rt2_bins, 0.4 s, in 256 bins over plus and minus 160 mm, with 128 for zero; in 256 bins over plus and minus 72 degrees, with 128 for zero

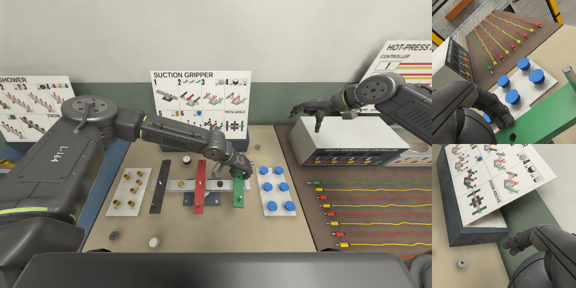R 513 -324 282, 0 0 -100, 77 64 0, 81, tips 13 -11 103, 20 89 104, 5 90 105, -9 34 56, -18 33 50. L 368 -92 140, -4 1 -100, -1 100 1, 22, tips 10 -22 103, 20 -54 105, 6 -58 105, -8 -36 47, -18 -35 43. Base. Head 0 52. Camera 129 -2 651, 61 0 -79, 0 -100 0

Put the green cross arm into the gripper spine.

0 128 128 128 128 128 128 0 128 128 128 128 128 128 128 128 128 128 128 128 128 128 128 127 128 127 128 128 128 233 128 128 128 128 128 128 128 128 128 128 128 128 128 128 128 128 128 128 128 128
